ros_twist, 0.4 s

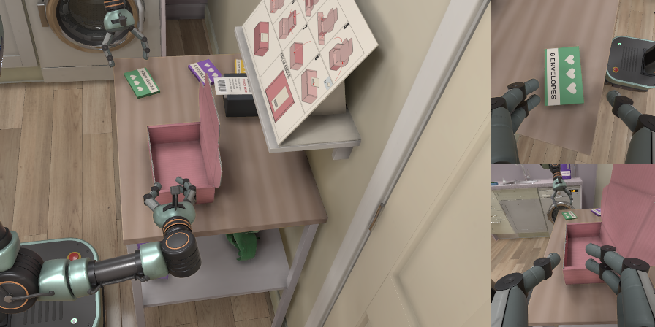R 455 -150 963, 0 95 -31, 100 0 0, 33, tips 0 -26 146, 12 24 147, -12 24 147. L 392 433 871, 17 -53 -83, -98 -19 -8, 88, tips 0 54 146, 12 -52 147, -12 -52 147. Base. Camera 381 -912 1967, 20 62 -76, 98 -20 10

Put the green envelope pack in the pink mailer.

right_twist: {linear: {x: 0.006, y: -0.007, z: -0.005}, angular: {x: 0.01, y: 0.01, z: 0.00}}
right_gripper: {position: 0.032}
right_thumb: {thumb_x: 0.000, thumb_y: 0.000, thumb_z: 0.000}
right_index: {index_x: 0.000, index_y: 0.000, index_z: 0.000}
right_middle: {middle_x: 0.000, middle_y: 0.000, middle_z: 0.000}
left_twist: {linear: {x: 0.010, y: -0.007, z: -0.002}, angular: {x: 0.01, y: 0.01, z: 0.00}}
left_gripper: {position: 0.089}
left_thumb: {thumb_x: 0.000, thumb_y: 0.000, thumb_z: 0.000}
left_index: {index_x: 0.000, index_y: 0.000, index_z: 0.000}
left_middle: {middle_x: 0.000, middle_y: 0.000, middle_z: 0.000}
cmd_vel: {linear: {x: 0.082, y: -0.077}, angular: {z: 0.017}}
